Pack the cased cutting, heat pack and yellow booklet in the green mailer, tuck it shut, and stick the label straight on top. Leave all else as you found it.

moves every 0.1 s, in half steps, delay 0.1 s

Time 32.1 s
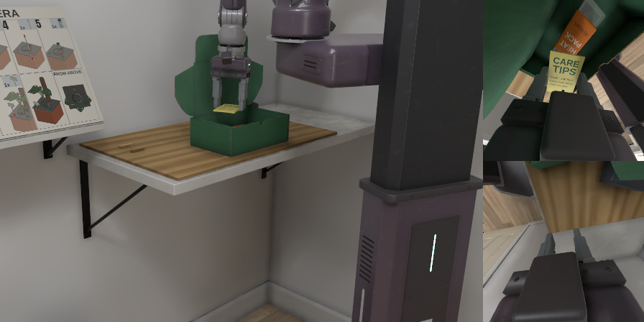C517 R548566677500600500427500568039e577454644 L494581629499600500593501464058e500454619

L532508544500550496500
L521506529500534496500
L511502515502518498500
hold
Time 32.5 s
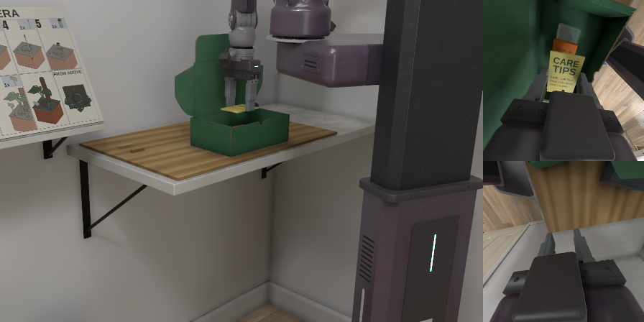C517 R548566678500600500427500568039e577454644 L501583639499600500575500434058e506457624

hold
hold
L502508500
L502518500
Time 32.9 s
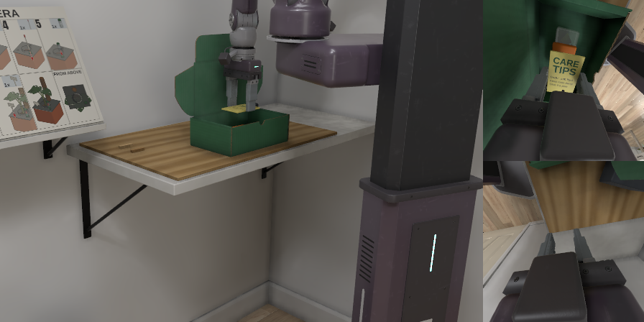C517 R548566677500600500427500568039e577454644 L501583640500600501573501432058e506457625

L502534500
L500548500
L500548498
L500538498
